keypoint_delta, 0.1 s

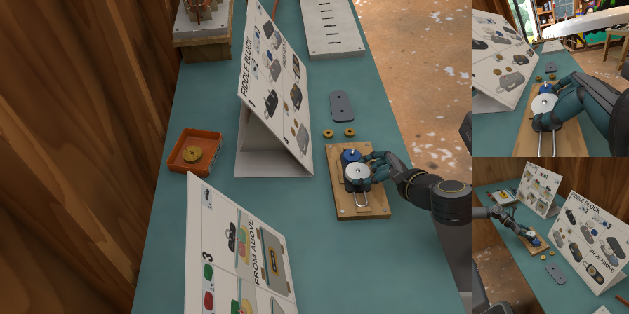R 195 672 508, -75 58 31, 39 1 92, 31, tips 12 8 104, 13 66 105, 5 38 52. Base. Camera 724, -9 76 65, 99 12 0

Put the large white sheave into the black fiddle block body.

R500511500507500514495500486t500511499i501489498m500500500 B500500500
